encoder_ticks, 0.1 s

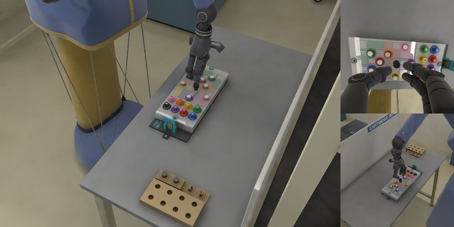R joints 127 11 -127 123 -54 17 -87, 592 -6 975, 1 -9 -100, 20 -97 9, 26, tips 0 -25 176, 15 24 178, -15 23 178. Torso joints 673. Base. Camera 1200 -902 1916, -43 52 -74, 76 65 1
3489,2174,606,3446,1438,2239,1055,26,0,-25,176,15,24,178,-15,23,178,673,0,0,2048

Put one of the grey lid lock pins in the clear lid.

3489,2174,606,3446,1438,2240,1055,36,0,-37,180,15,35,181,-15,34,181,673,0,0,2048
